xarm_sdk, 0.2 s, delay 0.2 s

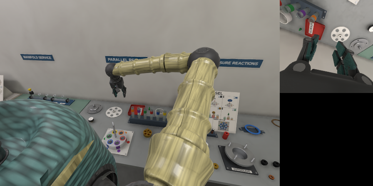R 732 171 283, 35 8 -93, -23 97 0, 52. Base. Camera 24 -238 789, 79 29 -54, 32 -95 -4
arm.set_servo_cartesian([731.8, 171.1, 283.2, -179.7, 21.2, -166.9])
arm.set_gripper_position(394)
base.move(0.0, 0.0, 0.0)

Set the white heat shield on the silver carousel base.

arm.set_servo_cartesian([753.6, 223.7, 201.4, -179.9, 29.1, -162.7])
